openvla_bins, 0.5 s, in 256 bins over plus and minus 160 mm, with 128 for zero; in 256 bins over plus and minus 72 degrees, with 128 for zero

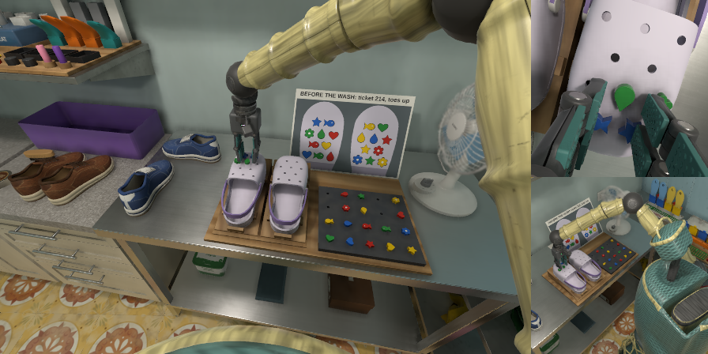R -56 -75 752, 0 74 67, -99 -11 13, 35. Base. Camera 614, 0 -74 -67

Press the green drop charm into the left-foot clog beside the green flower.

130 120 128 138 129 126 79 128 128 128
